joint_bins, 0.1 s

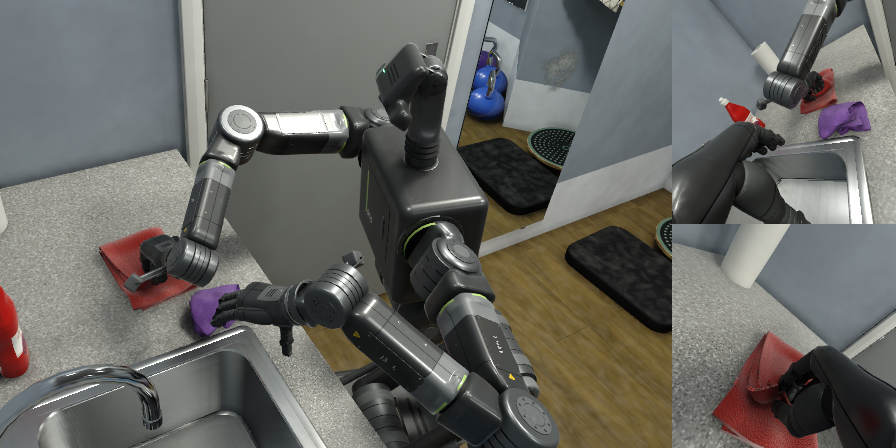R joints 105 -8 -111 69 74 -114 137, 531 -23 941, 11 -26 -96, 37 -88 28, 6, tips 15 38 123, 21 59 126, 4 59 124, -13 60 122, -30 63 110. L joints 115 88 -83 129 107 -64 2, 365 268 1080, 13 -12 -98, -73 66 -17, 96, tips 15 11 123, 21 -102 125, 4 -104 126, -13 -105 122, -28 -103 103. Torso joints 251. Base. Camera 483 992 1920, -23 -74 -64, -97 23 9

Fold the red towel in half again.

126 131 134 130 126 128 126 112 128 126 128 128 130 127 128 131 128 129 130 127 128 128 128 128 128 128 128 128 128 128 255 128 128 128 128 128 128 128 128 128 128 128 128 128 128 128 128 128 128 128
